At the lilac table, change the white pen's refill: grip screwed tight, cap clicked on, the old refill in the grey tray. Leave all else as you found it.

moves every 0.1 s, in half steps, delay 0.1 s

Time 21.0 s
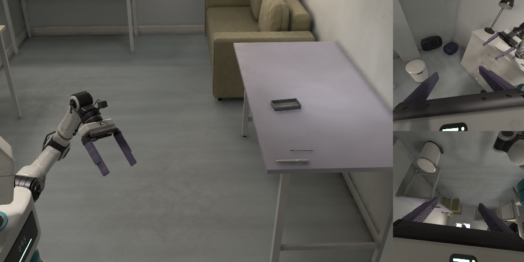C533 R451755461516559579402501519128e408767364 L440730548552563442449468420128e368750609

hold
R500494500 L500494500
R500482500e500482500 L500482500e500482500
R500466500e500464500 L500466500e500466500
R500452500e502454501 L500454500e500454500
R500450500e504452502 L500450500e502450501
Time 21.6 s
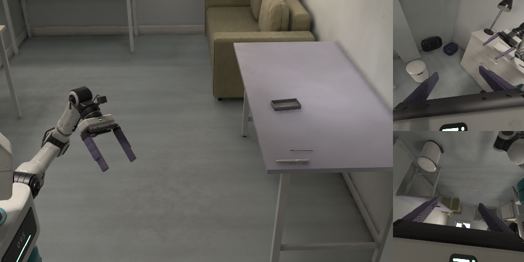C533 R451748461516559579402501519128e409760364 L440723548552563442449468420128e368743609

R500454500e502456501 L500454500e500454500
R500458500e500458500 L500456500e500458500
R500458500e500460500 L500458500e500458500
R500468500e496464498 L500468500e498466499
R500484500e493478497 L500484500e498482499
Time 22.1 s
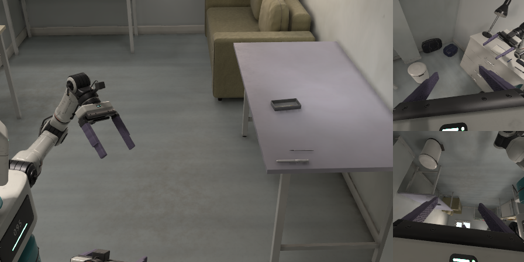C533 R451736461516559579402501519128e409748364 L440712548552563442449468420128e368731609

R500496500
hold
hold
hold
hold
B501500502
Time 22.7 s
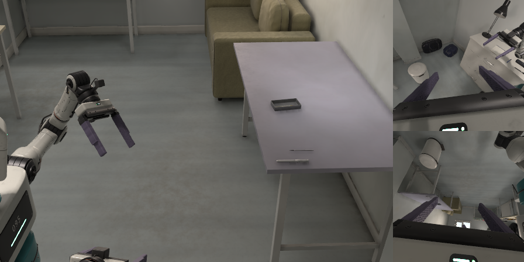C533 R451736461516559579402501519128e408747364 L440711548552563442449468420128e368731609

B503500506
B506500512
B509500518
B512500524
B515500529
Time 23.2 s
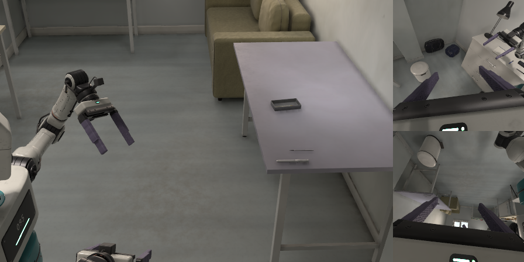C533 R455736467512559580401501514128e418747367 L440711553555563445453468417128e365731609

B517501534
L499500502 B520501540
B522501545
R501500503 B524501550
B527501554
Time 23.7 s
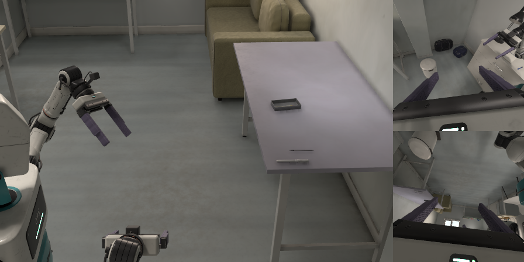C533 R466736484499559581400501498128e445747380 L437711567563563454467468411128e354731611

B529502559
B531502563
B533502566
B535502569
B536502573
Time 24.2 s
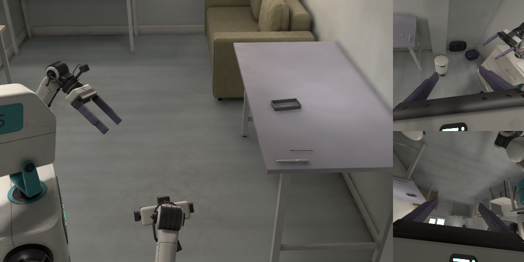C533 R477736514479559578404501474128e482747408 L428711588572563471489468406128e338731610

B537503576
L498500501 B538503578
B540503580
B541503582
L500500500 B541503584
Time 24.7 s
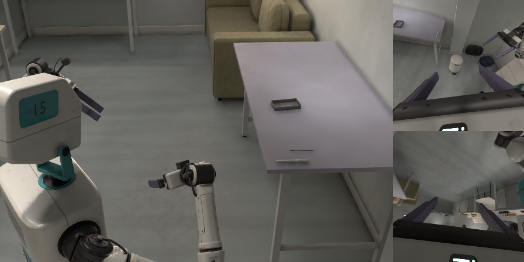C533 R480736554457559568416501446128e516747453 L412711609578563494518468407128e319731603

B541503584
B542503585
B542504585
B542504585
R498500500 B541503584
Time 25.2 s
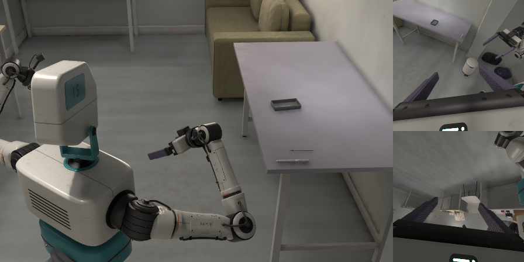C533 R470736595437559551438501422128e536747511 L387711625576563519547468418128e301731590

B541503583
B540503581
B539503579
B538503577
B537502575
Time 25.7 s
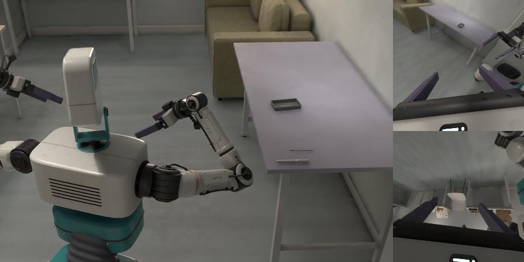C533 R448736629425559529464501407128e537747570 L361711632566563541570468436128e289731572

B536502572
B534502569
B532502565
L500500500 B530502561
B528502557
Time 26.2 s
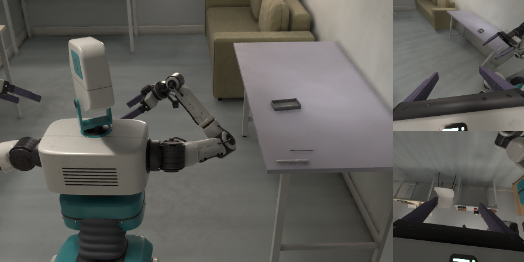C533 R423736651420559509490501401128e524747617 L338711632554563557584468456128e284731556

B526501553
B524501548
B522501543
B519500538
B516500533
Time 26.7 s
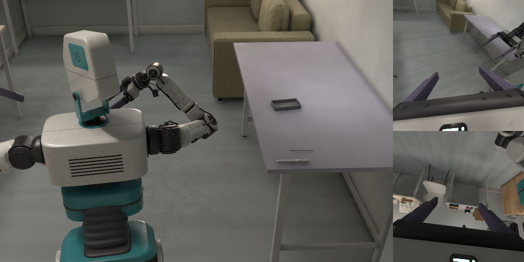C533 R403736662420559495507501400128e509747647 L322711629543563565590468471128e283731544

R503498500 L503500500 B513500528
L502500501 B511501522
B508500516
R503500500 B505500510
R503500500
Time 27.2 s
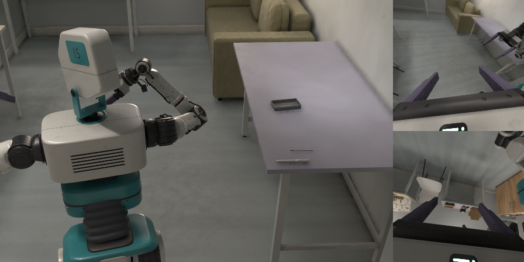C533 R394736666420559488515501401128e501747658 L316711627538563568592468478128e283731539

B502500499
L500500500 B505500493
B509500486
B513500480
B517500474
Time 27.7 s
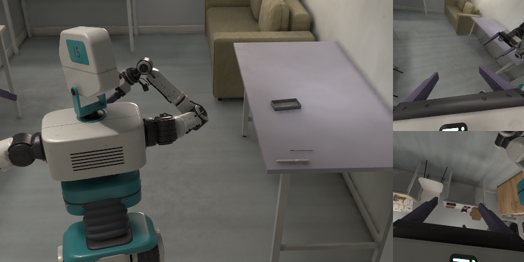C533 R397736670420559492511501401128e503747659 L317711634540563567592468475128e281731547

R502500501 L500500503 B521499469
B524499463
B528499457
B531499452
B535498447
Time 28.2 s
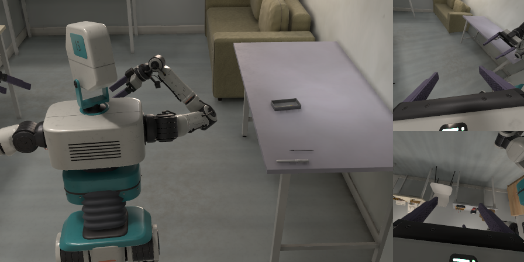C533 R411735686419559504496501400128e514747659 L326711662549563560587468462128e278731582

L502500501 B538498442
B540498438
B542497434
R501500498 B545497431
B548497427
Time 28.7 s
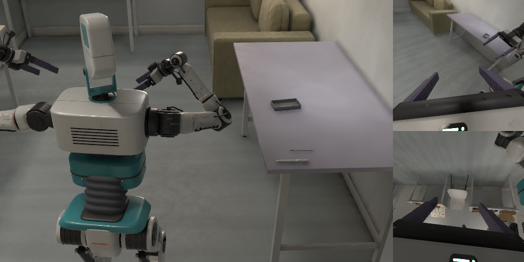C533 R437735706423559523472501404128e531747655 L349711703562563546575468442128e283730637

R502502501 B549497424
L502500500 B551496421
B552496420
B553496418
B554496416
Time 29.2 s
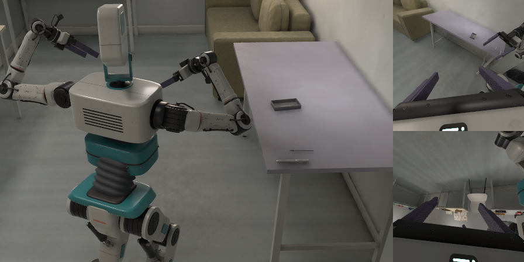C533 R476736722433559545445501417128e550747645 L391711746573563525554468422128e308730702

B555495415
B555495416
B555496416
B554496416
L500500500 B553496417
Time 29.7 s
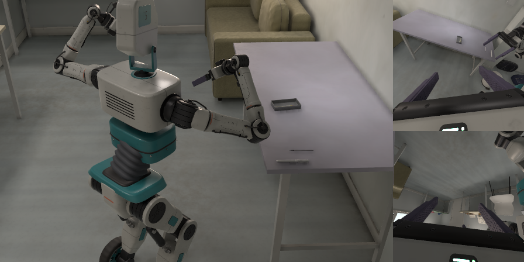C533 R521736726451559564421501438128e566747629 L448711775578563501526468409128e355730760

B553496419
B552496420
B550496423
B548497426
B546497429
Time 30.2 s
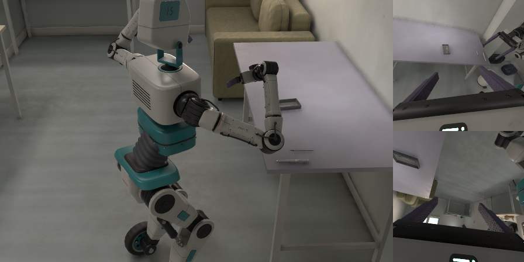C533 R561736716472559576406501465128e576747610 L506711784574563478498468405128e413730798

B544497432
B541498436
B538498440
B536498445
L497500500 B533498450
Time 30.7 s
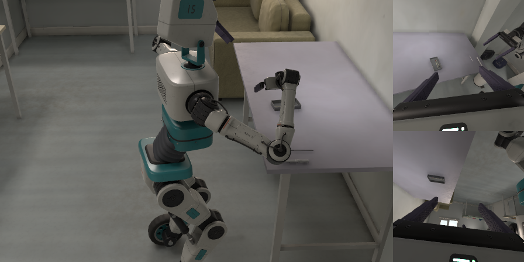C533 R590736699491559580401501488128e579747593 L553711779567563460476468408128e466730815

B529499455
R499498502 B525499460
B522500466
B519500471
B515500477
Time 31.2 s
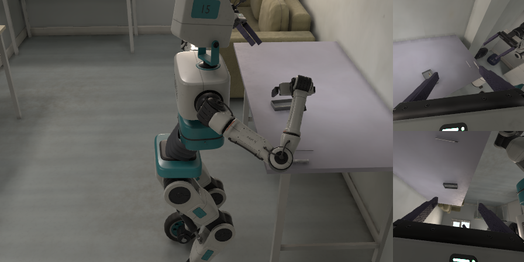C533 R605736687503559581400501502128e579747583 L580711771560563451463468413128e499731819

R499500502 B511500484
L497498501 B507500490
hold
hold
hold
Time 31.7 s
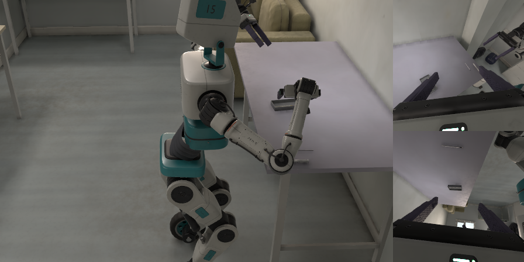C533 R609736683505559580400501506128e579747581 L586711768559563449460468414128e507731819

hold
hold
E494507
E474529
E446561
E422588
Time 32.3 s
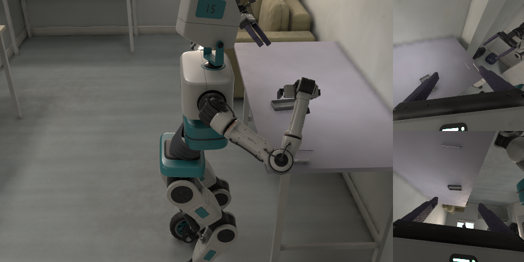C533 R609736683505559580400501506128e579747581 L586711768559563449460468414128e507731819

E413599
E423588
E449558
hold
hold
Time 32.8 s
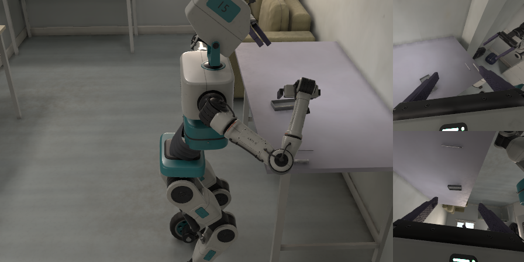C533 R609736683505559580400501506128e579747581 L586711768559563449460468414128e507731819

hold
hold
hold
hold
R500506500500504500460 L503506492500504498460
R500514498500510502460 L505514478500510498460
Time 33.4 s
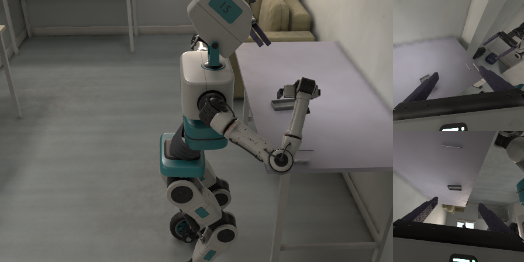C533 R609736683506559580400501507128e579747581 L586712768559562449459469415128e507731819

R500526494498518504460 L513526461502518496460
R501538492496526504500 L518538445505524492500
R501544490496532504500 L521544433503528490500
R499546488496534504460 L523546429503532488460
R499548488496536504470 L523550427503534488460
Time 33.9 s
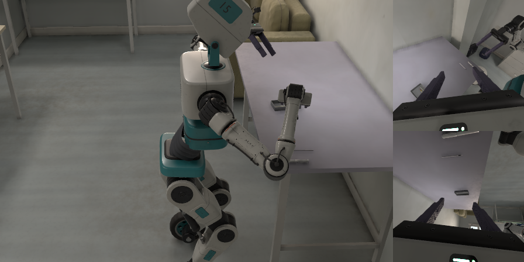C533 R609746681524562575405498532071e573750575 L591722753550561438438475426068e507731819

R499550488496536506500 L523552425503534490472
R499548488496534506500 L523550427503534490500
R503548488496534506500 L521550429503532488500
R509548489496536504500 L521550429503532488500
R511550491496536504500 L523548429503532488500e545398491
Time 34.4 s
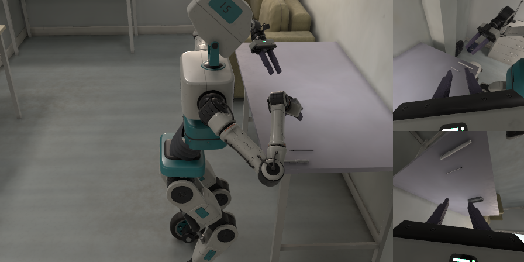C533 R609759678544566561421496562060e569755574 L597736733533559426416484449040e512714819

R515550493496536506500 L525550430505532488500e565404482
R515548493496536506500 L523552429505534488500
R510548495496536504500 L523550429503534488500
R506548494496536504500 L523548431503532488500
R501548492496534506500 L520546435503530490500
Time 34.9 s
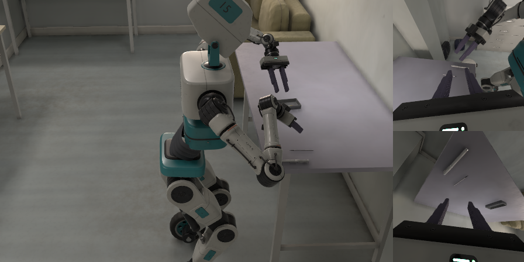C533 R612773676559570540447496585060e571763584 L603750714515560421403495477040e534695812

R495548488496534506500e508522537 L520542441503528490500
R489548485496536504500e512510531 L515530455501520492500
R485548483496536504500e514502527 L508518472500512496500
R481546479496534506500e516496523 L503508488500506498500
R478548474496534506500e516494523 Le504494496
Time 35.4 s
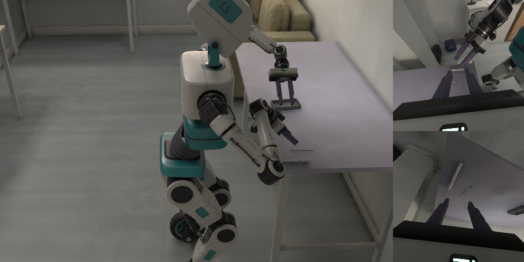C533 R609786672565574517477498597060e574765592 L606757704505560420400500494040e549695805

R478544474496532504500e515496521
R478538474496528504500e513494517
R483526481498520504500e509494511
R491514489500510502500e504496506
R496506496500504502500e504498502
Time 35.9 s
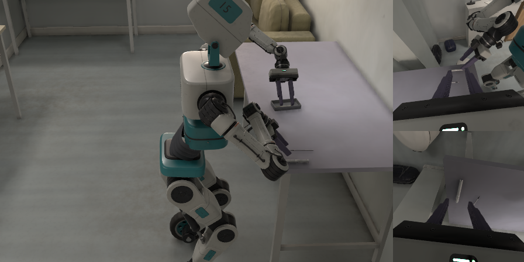C533 R604795666565576501499500600060e577764595 L606757703505560420400500494040e549694805

Re502500502
hold
hold
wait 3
R502508500500500500471
R504518500e502492494
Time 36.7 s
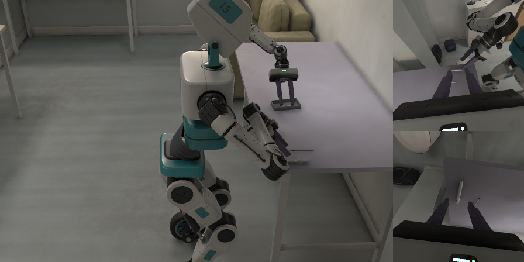C533 R604795666564576500500500600060e577764596 L606757704505560420400500494040e549694805

R508530501e507482488
R510538501e509478489
R510544501500498502500e511476489
R510542501e513476493
R506534500e510482497
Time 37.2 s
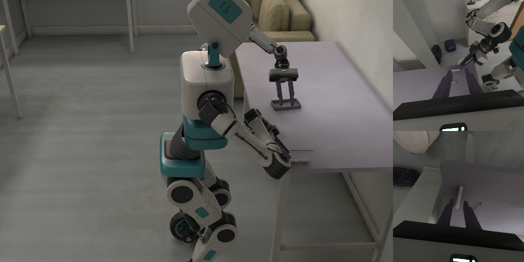C533 R607805666564577500499500600031e579759593 L606757704505560420400500494040e549694805

R502524500e508486501
R500516500e506490500
R500510500e504492500
R500506500500498500469e500498500
hold
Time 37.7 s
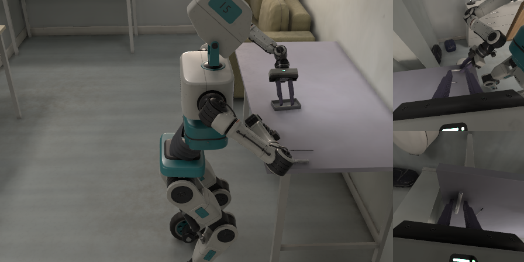C533 R607809666564576500499500600031e581756593 L606757704505560420400500494040e549694805

hold
R500506500500500502500
hold
hold
hold
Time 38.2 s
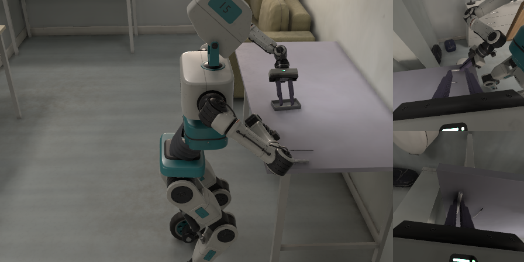C533 R607809666564577501499500600010e581756593 L606757704505560420400500494040e549694805

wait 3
R500498502e504494502
R500488502e512482505
R500468502500498500500e520466503
R502454502500496500500e524454502
R506454504500490500500e516456495
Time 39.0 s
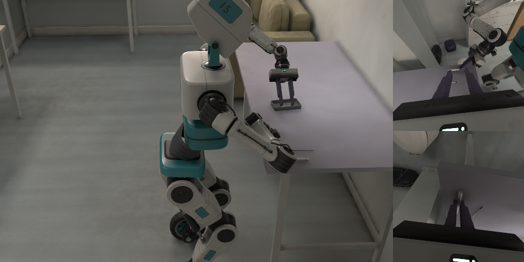C533 R607805667564577501498500600010e585750593 L606757704505560420400500494040e549694805

R509460511500484500500e509464487
R513468517500474500500
R515476519500468500500
R515480519500464500500
R511480515500464500500
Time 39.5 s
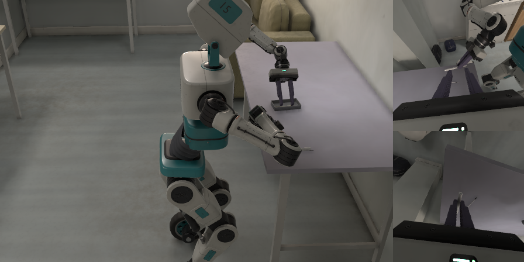C533 R610796670562577515476500597010e585740586 L606757704505560420400500494040e549694805

R505480512500464500500
R501480510500464500500
R498480506500464500500
R494480504500464500500e475464458
R492480503500466500500
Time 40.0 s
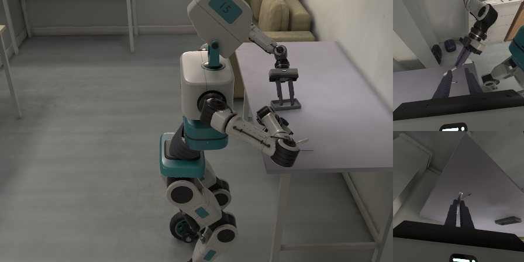C533 R611790673554577535445501583010e579732574 L606757704505560420400500494040e549694805

R490480505500466502500
R490480505500464502500 L500500500
R492480505500464500500
R495480508500464500500
R497482510500464500500
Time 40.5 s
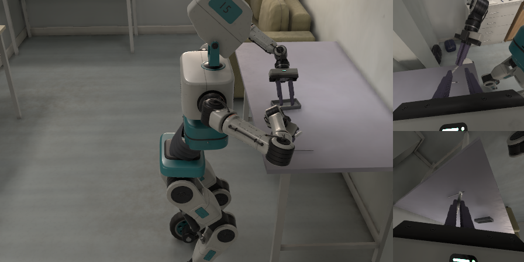C533 R608784675539577550420500561010e573724566 L606757704505560420400500494040e549694805

R499482508500464500500e493474491
R499480508500464500500e496474494
R499478508500464500500e502482498
R497480508500464500500e504488504 Le500500500
R497482508500464500500
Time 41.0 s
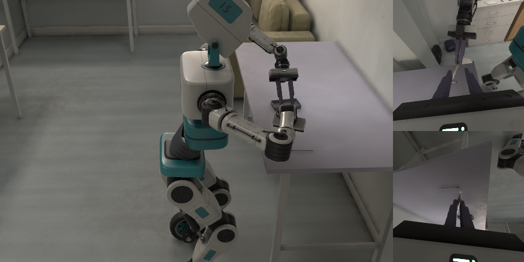C533 R608779677520577560405500531010e572719565 L606757704505560420400500494040e549694805

R497480508500464500500
R498478506500466500500
R498476504500468500500
R498472504500474500500
R498470504500482500500
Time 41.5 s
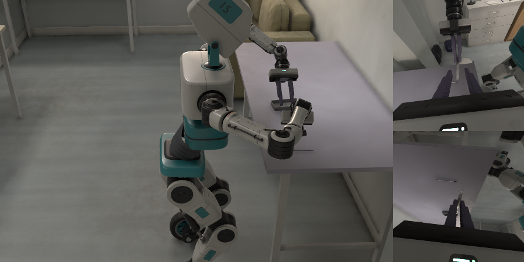C533 R608773678500577563400500500010e575719569 L606757704505560420400500494040e549694805

R498476502
R500482500
R500492500500500500500
hold
R500500500
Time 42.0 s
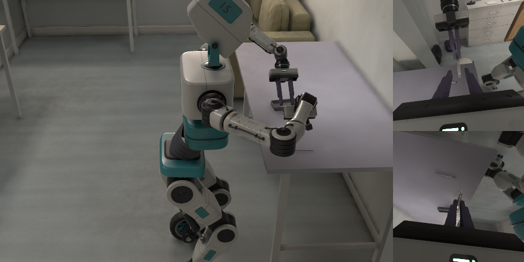C533 R608768679496577563400500494010e576717569 L606757704505560420400500494040e549694805

hold
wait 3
L500504496
L501510490e509494493
L501518480e517490485
L500524472e523494482
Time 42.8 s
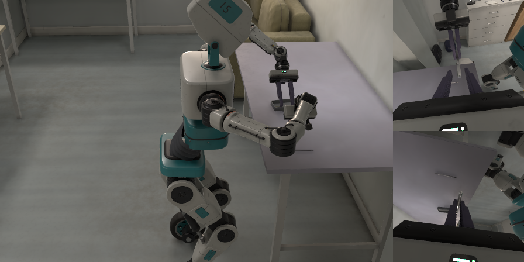C533 R608768679496578563400500494010e576717569 L606759701505560420400500494040e551693803

L500530468e527504484
L502532468498500500500e529510484
L504528474
L503522482
L501514488
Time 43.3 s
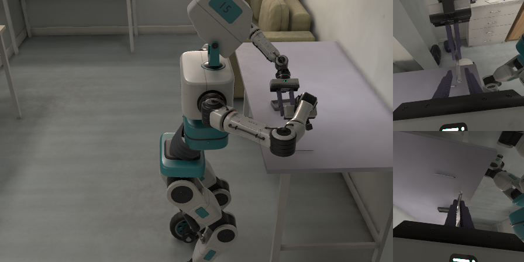C533 R608768679496578563400500494010e576717569 L607767694505560420400500494040e558695799

L500508494
hold
hold
L500500500500500500460
hold
hold
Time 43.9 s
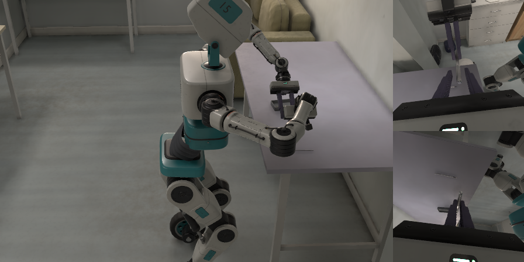C533 R608768679496577563400500494010e576717569 L607768693505560420400500494036e559696798

hold
hold
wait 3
L498500504
L497500508
L499500516
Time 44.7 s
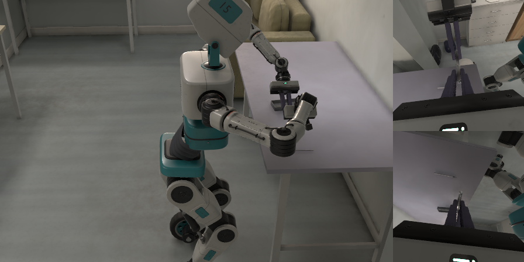C533 R607768679496577563400500494010e576717569 L607768693505559420400500494013e558696799

L498500526
L498502532
L500502534
L499500520e490490503
L499500512e494488500
